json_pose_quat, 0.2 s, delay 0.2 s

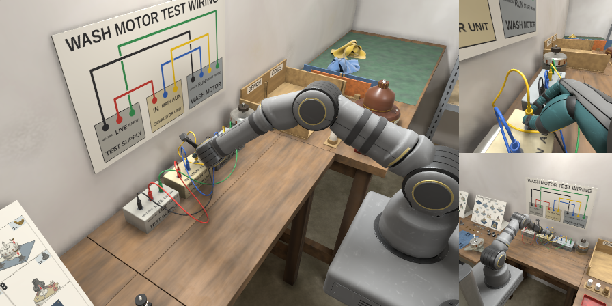R 690 -38 91, 70 1 -72, 0 -100 -1, 2, tips 13 29 104, 13 49 105, 6 38 53. Base. Camera 109 621 742, 46 -66 -60, -83 -56 0
{"arm": {"position": [0.690, -0.038, 0.091], "rotation": [0.004, -0.927, 0.003, -0.376], "gripper": 0.002, "thumb": [0.013, 0.029, 0.104], "index": [0.013, 0.049, 0.105], "middle": [0.006, 0.038, 0.053]}, "base": [0.000, 0.000, 0.000]}

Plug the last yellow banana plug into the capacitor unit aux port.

{"arm": {"position": [0.690, -0.036, 0.089], "gripper": 0.000, "thumb": [0.016, 0.055, 0.092], "index": [0.018, 0.025, 0.093], "middle": [0.006, 0.038, 0.054]}}
